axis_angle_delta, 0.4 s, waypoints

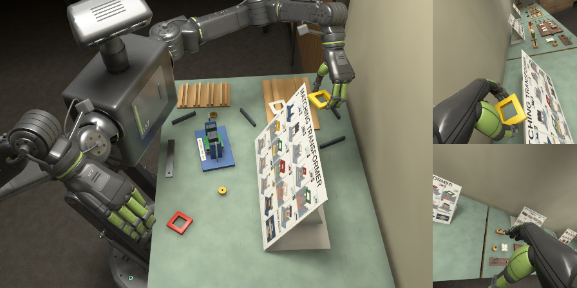R 287 -400 500, 0 0 -100, 100 0 0, 96, tips 15 -12 123, 21 106 124, 4 106 125, -13 107 122, -28 104 102. L 529 217 311, -19 -22 -96, -76 65 0, 56, tips 16 -10 125, 24 -81 125, 7 -80 125, -10 -43 55, -22 -41 51. Base. Camera 675 -729 1234, -30 57 -77, 92 40 -6

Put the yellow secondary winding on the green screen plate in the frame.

right position: 0.0 0.0 0.0; rotation: 0.08 -1.00 -0.03 0.1; thumb: 0.0 0.0 0.0; index: 0.0 0.0 0.0
left position: -8.8 -5.5 2.3; rotation: 0.15 0.04 0.99 19.0; gripper: 4.1; thumb: 0.0 -1.2 -0.1; index: 0.0 0.5 0.0; middle: 0.0 0.7 -0.1; ring: 0.0 0.0 0.0; little: 0.0 0.0 0.0
base: 0.0 0.0 0.0
